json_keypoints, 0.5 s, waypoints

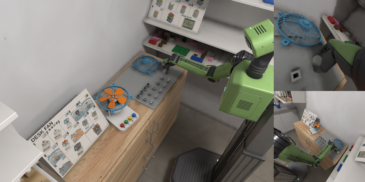R 535 -463 830, 0 0 -100, 56 -83 0, 34, tips 15 13 124, 15 80 125, 7 44 74, -10 40 66. Base. Camera 258 843 2041, 25 -62 -74, -93 -38 1
{"arm": {"points": [535.3, -462.9, 950.1, 520.3, -440.5, 830.1, 550.6, -484.9, 830.1], "thumb": [15.1, 13.3, 123.9], "index": [15.3, 80.2, 125.0], "middle": [6.7, 44.1, 73.9], "ring": [-9.9, 40.5, 66.1]}, "base": [0.0, 0.0, 0.000]}

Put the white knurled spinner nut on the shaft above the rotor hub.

{"arm": {"points": [535.7, -463.2, 944.3, 522.5, -443.9, 824.3, 549.2, -482.2, 824.3], "thumb": [15.1, 18.3, 123.9], "index": [15.3, 75.2, 124.9], "middle": [6.6, 44.1, 73.9], "ring": [-9.9, 40.6, 66.1]}}
